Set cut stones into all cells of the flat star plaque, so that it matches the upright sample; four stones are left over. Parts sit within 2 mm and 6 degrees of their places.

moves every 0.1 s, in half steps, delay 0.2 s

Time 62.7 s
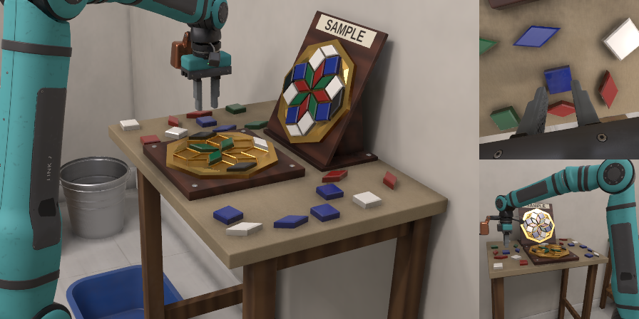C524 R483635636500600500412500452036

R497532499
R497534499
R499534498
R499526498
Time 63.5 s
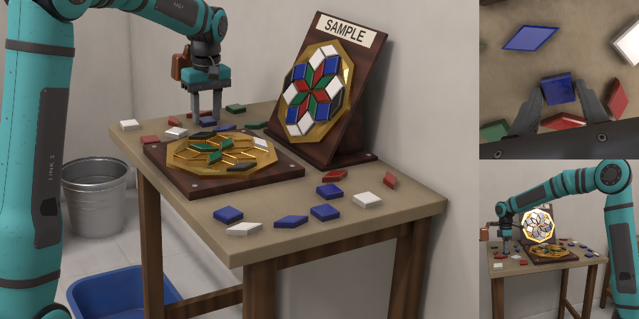C524 R483643636500600500412500453044

R499498498500500500460
R499498498500500500460
R499496498500500500490
R499496498500500500490
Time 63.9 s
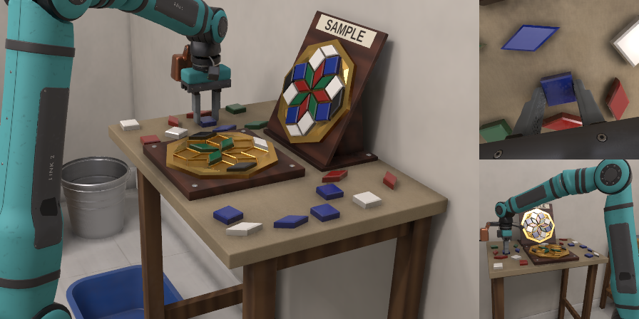C524 R483643636500600500412500453037

R499486498500500500490
R499470498
R503444486500496500500
R507420465500490500500
R515416433500484500500
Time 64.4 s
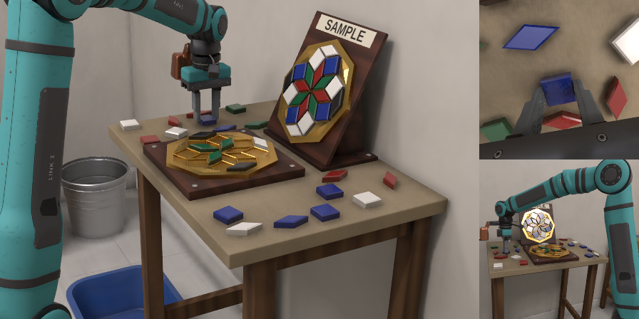C524 R483640636500600500412500453037

R522428397500476500500
R526452372500470500500
R530472355500466500500
R530488350500464500500
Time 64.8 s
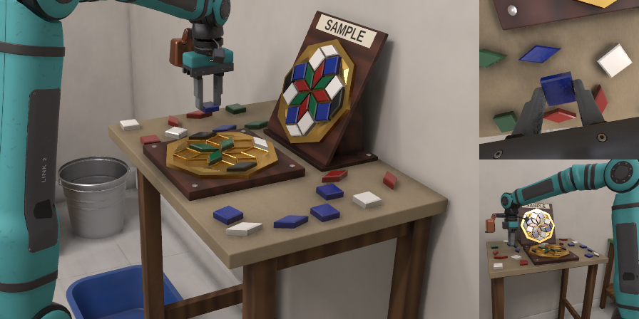C524 R486630625500600500417500444037

R533498351500464500500
R528508366499468498500
R523516390497472499500
R516518424497480499500
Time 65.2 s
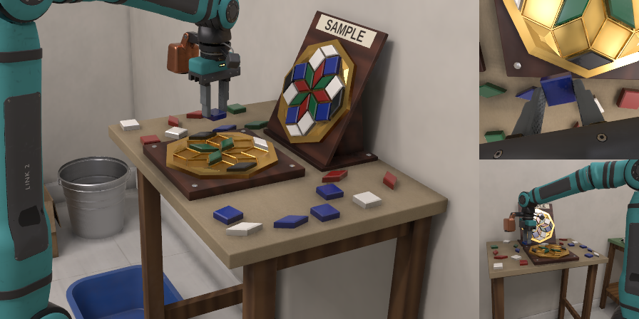C524 R490629603500600501429500430037

R509514455
hold
R501502491500498500500
hold
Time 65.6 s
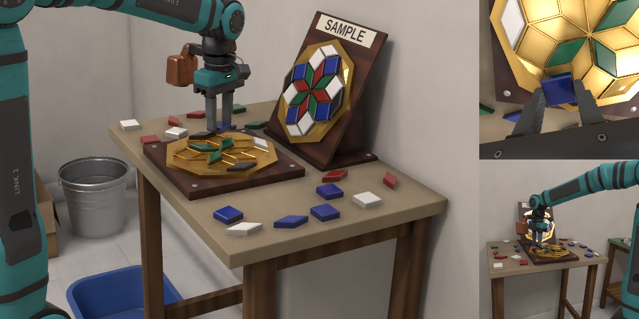C524 R492631594500600500435500424037

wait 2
R499510498
R499522498
R499532498
R499530498
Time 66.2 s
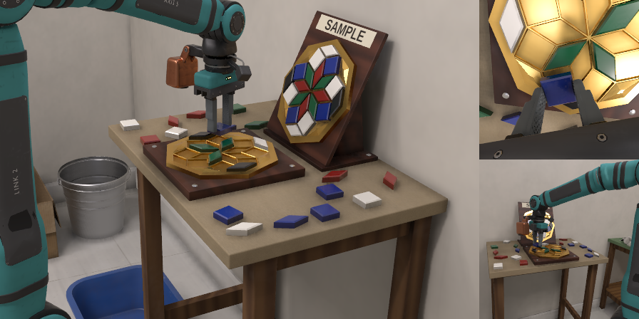C524 R492632594500600500435500424037

R499522498
hold
hold
hold
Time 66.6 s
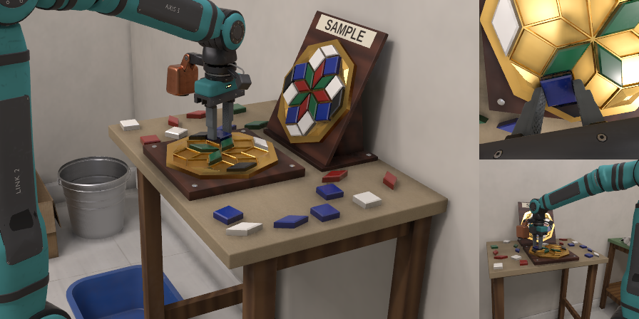C524 R492637594500600500435500424037

hold
R499498498500500500510
R499498498500500500506
hold
hold
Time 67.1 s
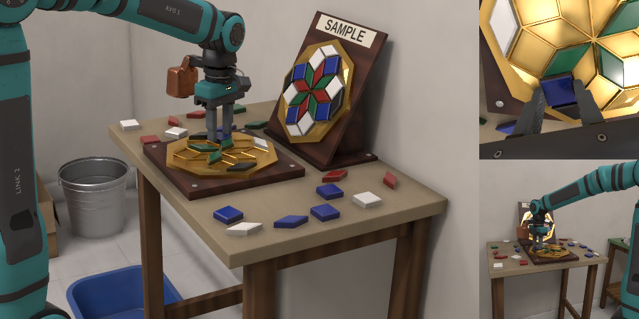C524 R492637594500600500435500424047

R499494498
R500480500
R506466508498500496500
R522460536491500489500
R540464568483500481500
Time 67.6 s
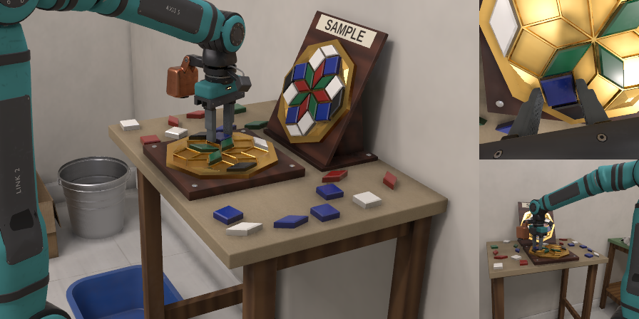C524 R492636594500600500435500424043

R559474599477500471500
R569486616473500468500
R574492627475498467500
R575496631479492472500
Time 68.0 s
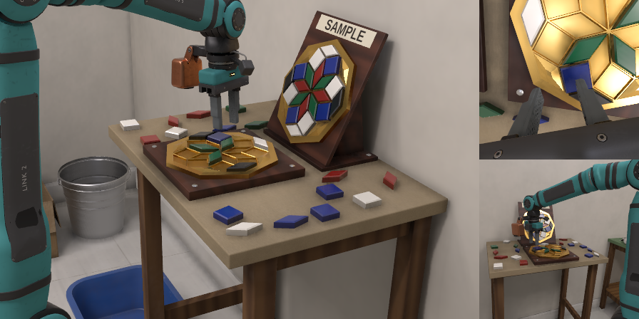C524 R498631604509599492435500424043

R578496632487478479500
R579498630493462488500
R582496628498448494500
R584498625499438498500
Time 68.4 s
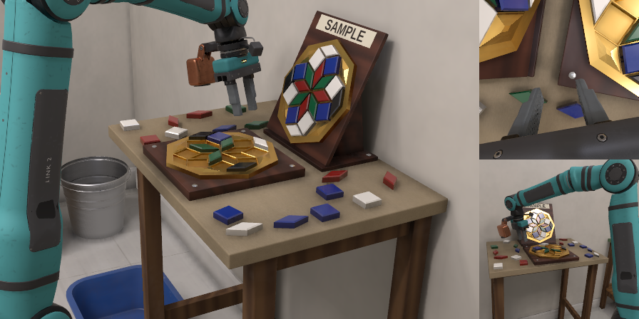C524 R510631623523596482439500421043

R586500620502434499500
R585506609502432499500
R575514590502440499500
R560518566502450499500
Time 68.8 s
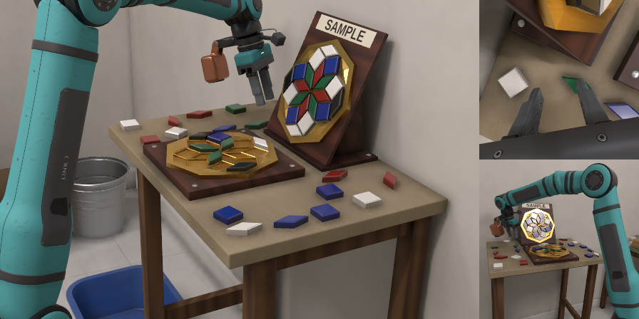C524 R520631639528595487461499408043

R539516540502466499500
hold
hold
hold
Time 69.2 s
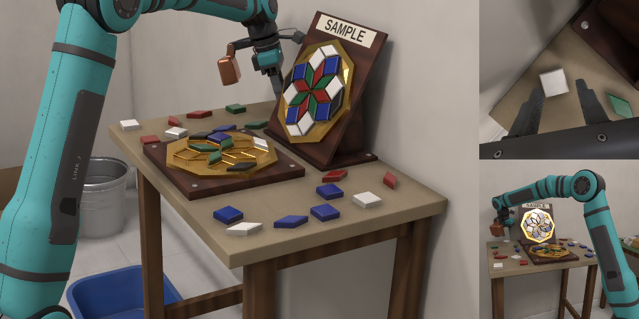C524 R531634652530595497490500401043

hold
hold
R499518498
R499538498
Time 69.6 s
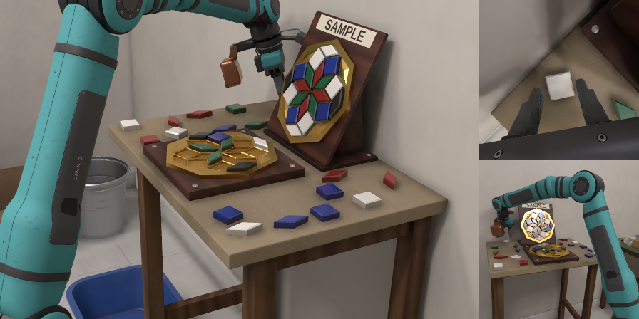C524 R532634653531595498492500400043

R499550498
R499548498
R497530499
hold
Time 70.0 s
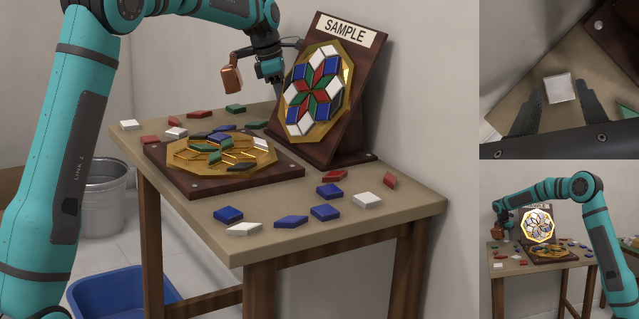C524 R532640653531595498492500400043

R499504498
hold
hold
hold
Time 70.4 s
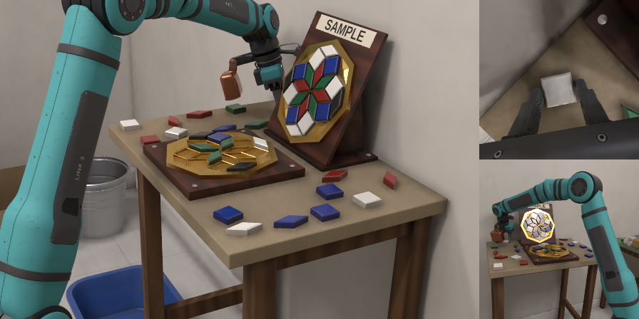C524 R532643653531595498492500400043

R499496498500500500460
R499496498500500500460
R499496498500500500490
R499496498500500500490
R499492498500500500490
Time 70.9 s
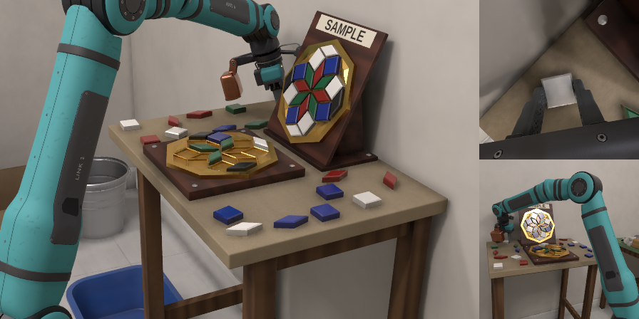C524 R532643653530595497492500400037

R499476498
R494454496
R475428482
R450414465
R421424438
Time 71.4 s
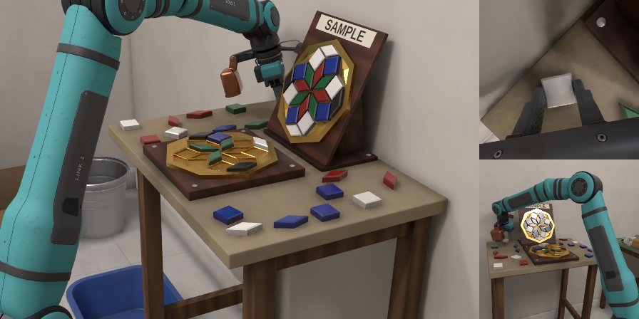C524 R532640653530595497492500400037

R404444412500498500500
R402468387500496500500
R412484368500492500500
R427492353500490500500
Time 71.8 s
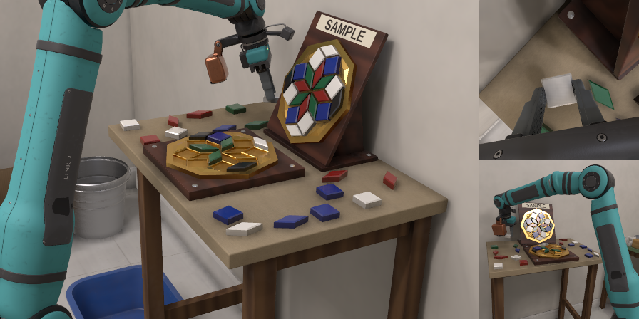C524 R519629642531595498493500400037

R444496343500488500500
R457496338498488501500
R467498336498488501500
R474500337498488501500
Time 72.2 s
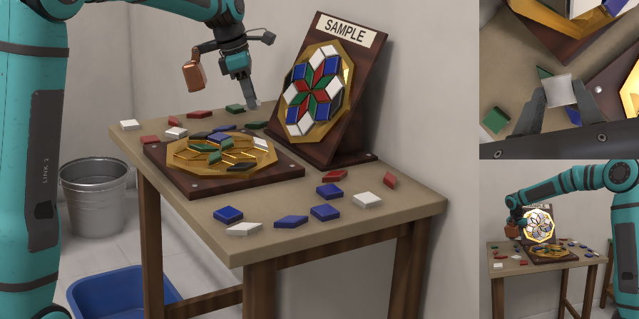C524 R509628621531595500499500400037

R482504345500488500500
R487510367500488500500
R491518397
R494516435498494501500
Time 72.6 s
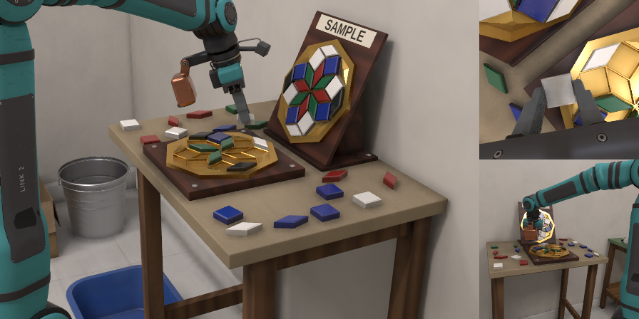C524 R506629598531595502505500400037

R496510465
hold
hold
hold
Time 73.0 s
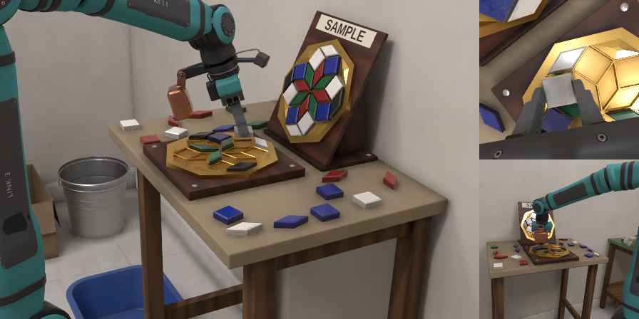C524 R505631590531595502508500400037

hold
R499508498
R500520500
R500530500
R499530498
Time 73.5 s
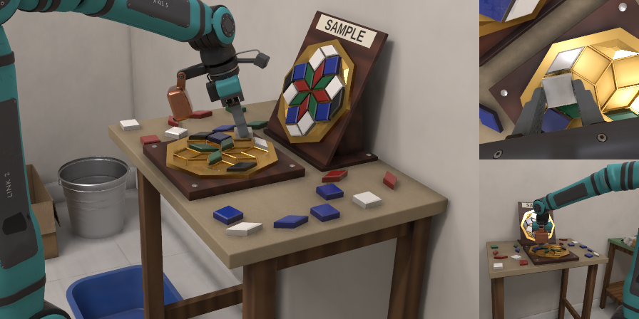C524 R505632590531595502508499400037

R499522498
hold
hold
R499500498
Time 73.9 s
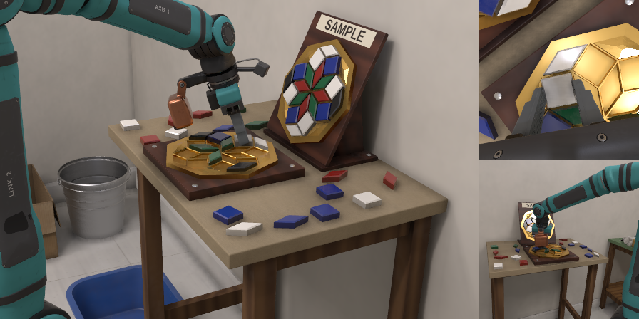C524 R505636590531595502508499400037

hold
hold
R499498498502500499510
R499498498502500499506
hold
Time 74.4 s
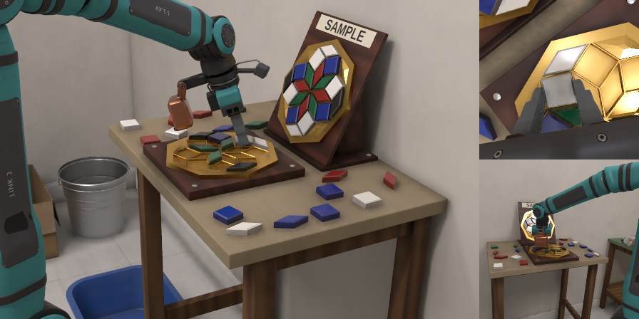C524 R505637590531595502508499400037

R498500501500500500500
R498490501
R499476503
R504466520
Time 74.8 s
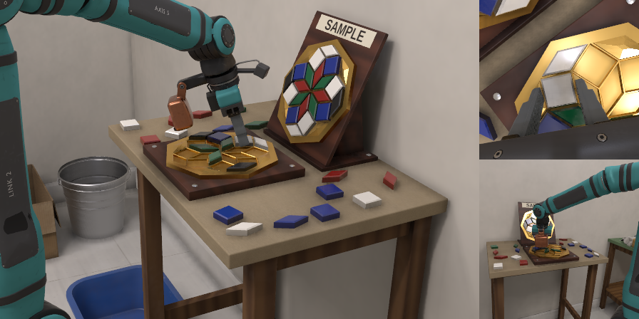C524 R505637590531595502508500400043

R510462550
R518470584500502500500
R525480611500504500500
R528488627
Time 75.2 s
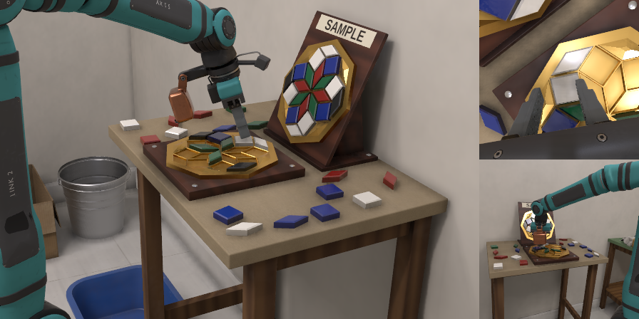C524 R506633593531595502508500400043

R528494634500504500500
R528498634500504500500
R529502629502504499500
R526510613502504499500
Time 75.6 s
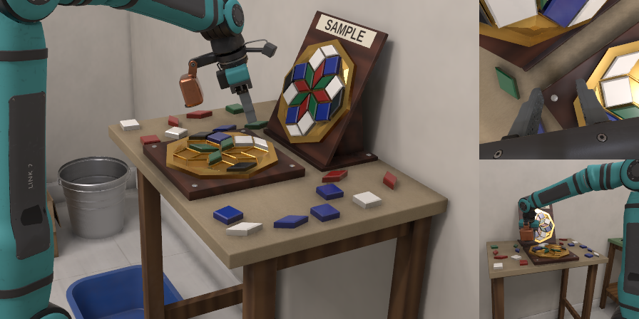C524 R510631612531595501506499400043

R520516589
R513518562502502499500
hold
hold
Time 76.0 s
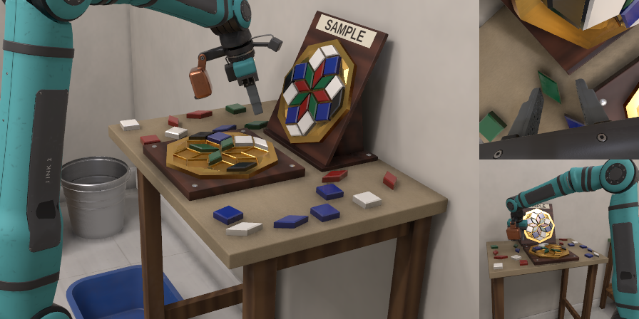C524 R515633630531595501504499400043

hold
hold
hold
R497520499500500500489
R495540498500502500500
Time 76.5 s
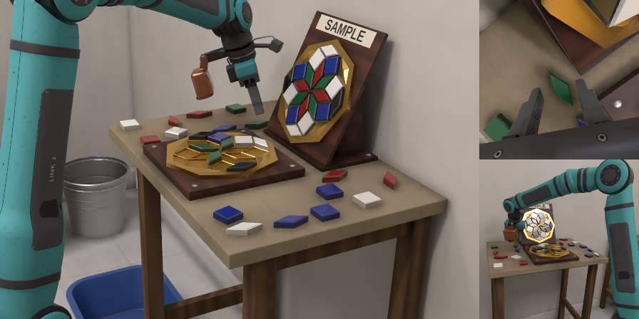C524 R515634632531595501503500400043

R495552498
R495548498
R497532497
hold
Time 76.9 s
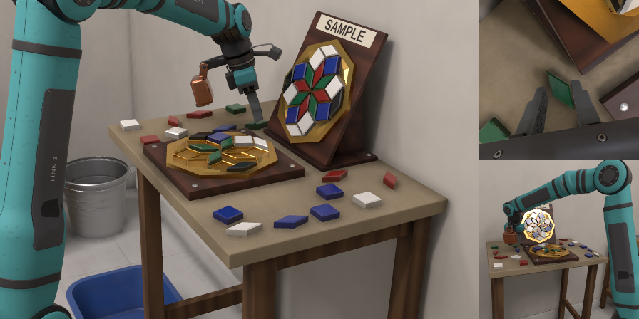C524 R515640632531595501503500400032

R499504498
hold
hold
R499498498500500500468
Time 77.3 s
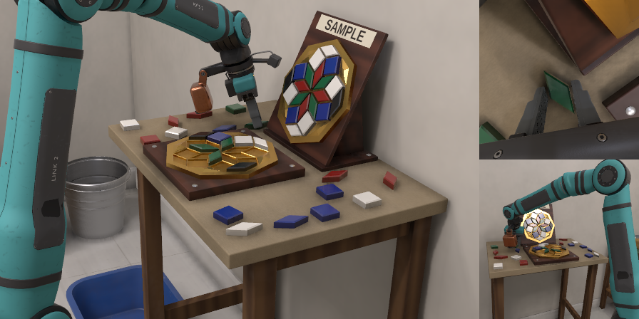C524 R514643632531595501503500400032

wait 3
R499494498
R499480498
R497460497
R487434490
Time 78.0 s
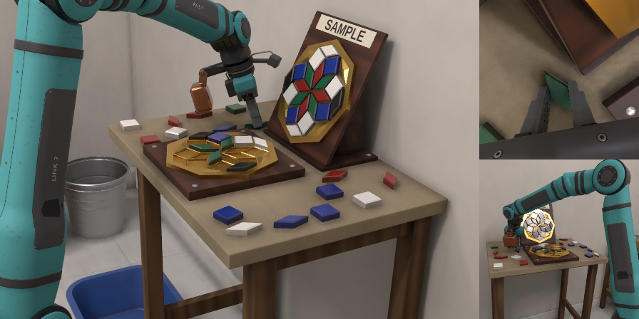C524 R514643632531595501502500400025

R475418478500502500500
R468422444500510500500
R467440407500520500500
R472462377500534500500
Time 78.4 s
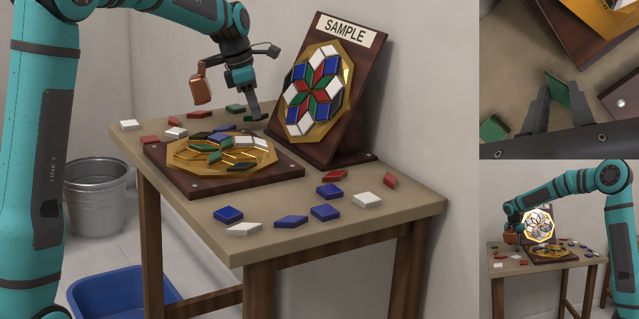C524 R513634630531595501502500400025

R477480358500544500500
R481490352500552500500
R482494349498556501500
R483496347498558501500
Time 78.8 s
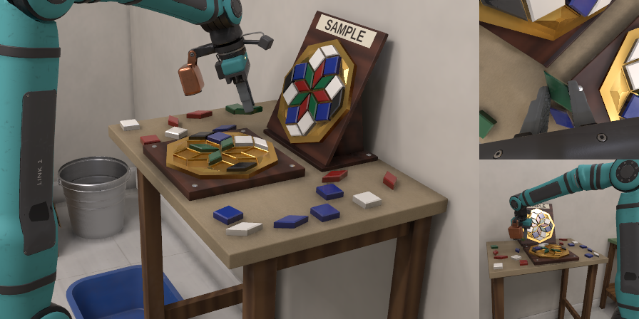C524 R508629614531595496486500401025

R485496348498558501500
R485500352498558501500
R486504360500556500500
R488512384499546498500
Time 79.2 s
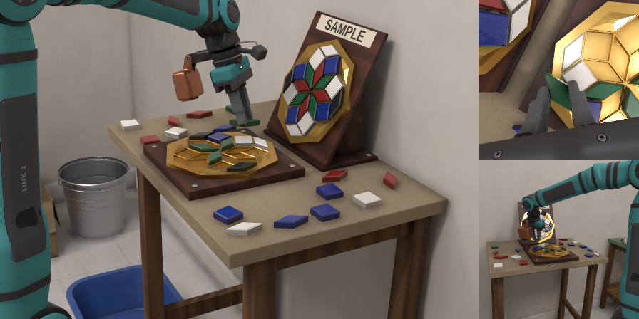C524 R506628592528595487458500409025

R490516409499536498500
R493514442497522499500
hold
hold
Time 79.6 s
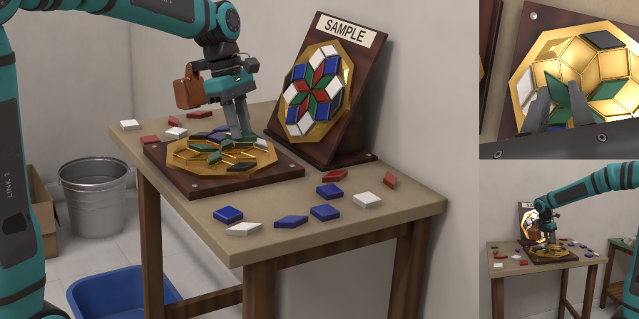C524 R504630575524595481438500421025

R498500496500502500500
hold
hold
R499498498
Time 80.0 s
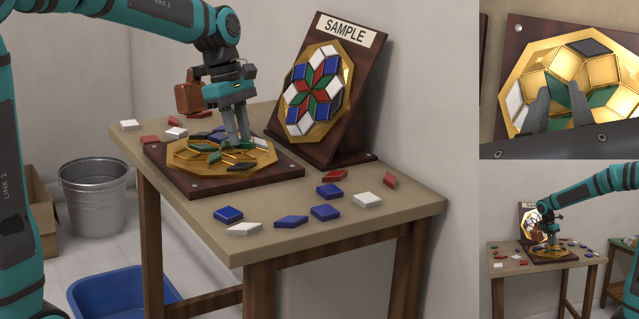C524 R504631572524595480435500424025

hold
R497504499
R496518500
R496528502
R496534502
R497528499501502502500
R497516499
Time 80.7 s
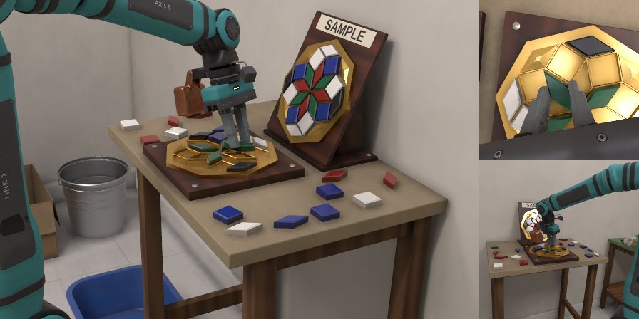C524 R504633572524595480435500424025

hold
hold
hold
hold
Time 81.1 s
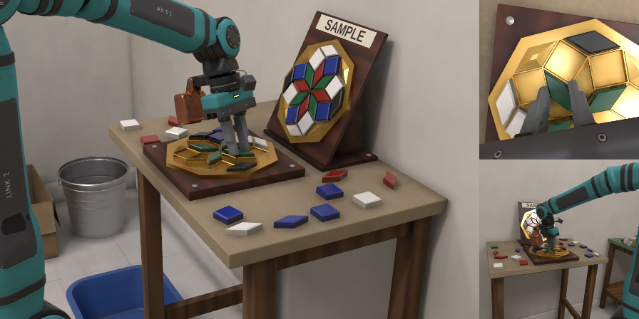C524 R503637573523595480435500424025

R499500498500500500510
R499500498500500500506
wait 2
R499494498
R502480495
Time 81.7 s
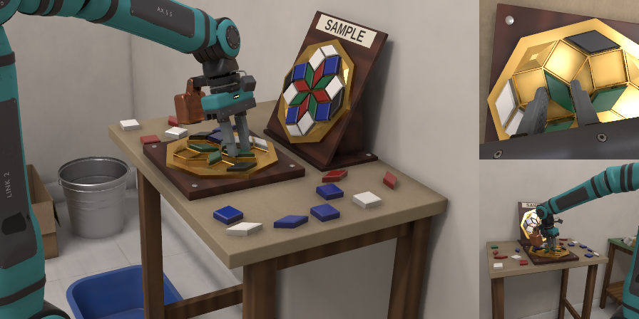C524 R503637573523595479435499424031

R509464485
R531458456503504503500
R555462425507510506500
R577474394511518511500
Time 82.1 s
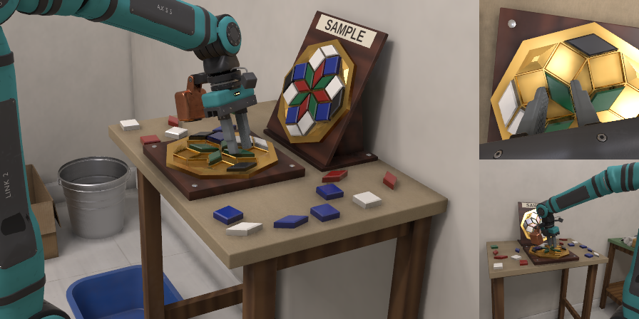C524 R505634571523595480434500425031

R589486377514524513500
R594494369517528515500
R597496365517530515500
R597498365517530515500
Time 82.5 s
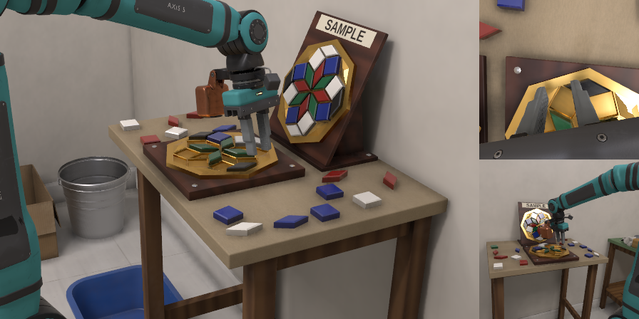C524 R515631557516597483428500430031

R599498365519530514500
R596502368519530514500
R592508374518528512500
R577518394515524509500
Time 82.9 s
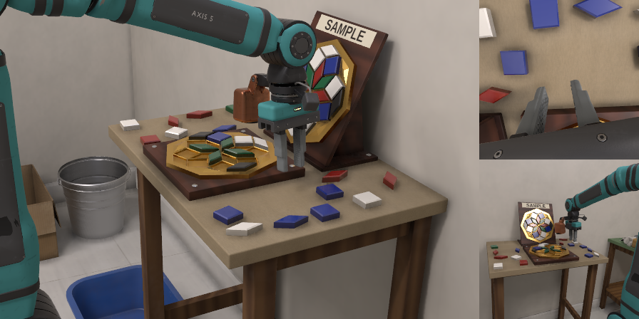C524 R531631535505600493418500443031

R559524419511518506500
R535522448
R517514473503506501500
hold
